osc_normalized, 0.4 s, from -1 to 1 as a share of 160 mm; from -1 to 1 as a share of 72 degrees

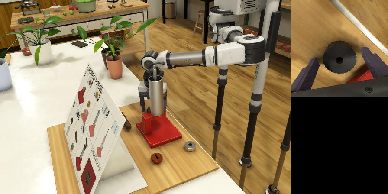R 659 186 32, 0 0 -100, -87 49 0, 81. Base. Camera 912 1082 648, -21 -83 -51, -96 28 -7

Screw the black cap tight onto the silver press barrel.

[-0.001, -0.001, -0.016, 0.000, 0.000, 0.000, 0.05, 0.000, 0.000, 0.000]
